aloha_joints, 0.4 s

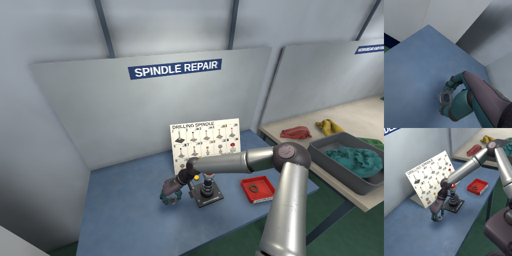R joints 18 64 61 101 -26 34 -65, 420 291 45, 0 0 -100, -28 96 0, 33, tips 15 20 124, 24 68 125, 6 69 125, -10 41 58, -21 41 53. Torso joints 663. Base. Camera 30 162 765, 81 7 -58, 8 -100 0
[0.312, 1.111, 1.059, 1.765, -0.459, 0.595, -1.137, 0.34, 0.015, 0.020, 0.124, 0.024, 0.068, 0.125, 0.006, 0.069, 0.125, -0.010, 0.041, 0.058, -0.021, 0.041, 0.053, 0.663, 0.000, 0.000, 0.000]

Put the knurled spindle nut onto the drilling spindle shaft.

[0.445, 1.079, 1.249, 1.621, -0.399, 1.051, -1.393, 0.19, 0.017, 0.047, 0.117, 0.022, 0.055, 0.122, 0.006, 0.056, 0.121, -0.010, 0.042, 0.056, -0.021, 0.041, 0.052, 0.663, 0.000, 0.000, 0.000]
